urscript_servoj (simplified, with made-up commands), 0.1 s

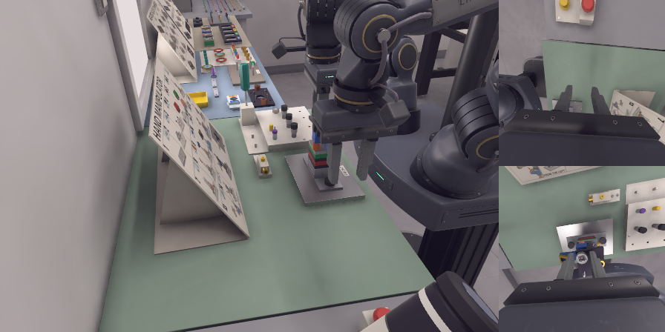R joints -20 38 40 94 -35 78 -105, 350 63 965, 0 0 -100, -5 -100 0, 29. L joints -14 3 -19 103 -20 73 -89, 380 306 983, 0 0 -100, 100 0 0, 36. Torso joints 430. Base. Camera 587 753 1323, -10 -82 -56, -99 14 -4
right: servoj([-0.3501, 0.6586, 0.7018, 1.6398, -0.6053, 1.3576, -1.8360])
right: rq_move(188)
left: servoj([-0.2509, 0.0609, -0.3323, 1.8009, -0.3409, 1.2710, -1.5470])
left: rq_move(171)
set_torso([0.430])
set_base([0.000, 0.000, 0.0000])

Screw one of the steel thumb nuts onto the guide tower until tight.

right: servoj([-0.3494, 0.6541, 0.7019, 1.6452, -0.6085, 1.3528, -1.8362])
right: rq_move(255)
set_base([0.000, 0.000, -0.0001])
